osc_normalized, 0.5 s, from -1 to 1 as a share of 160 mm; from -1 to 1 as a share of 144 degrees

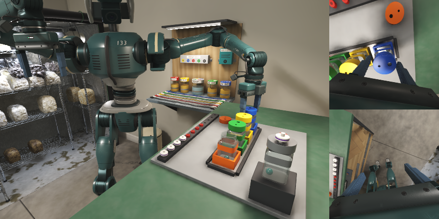R 398 -124 316, 0 0 -100, 0 -100 0, 110. L 230 609 115, 1 0 -100, -49 87 -1, 70. Base. Camera 973 294 390, -94 -6 -34, -5 100 -3

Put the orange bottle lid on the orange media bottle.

[0.000, 0.000, 0.000, 0.000, 0.000, 0.000, -1.00, -0.056, -0.029, 0.222, 0.000, 0.000, 0.019, -0.33, 0.000, 0.000, 0.000]
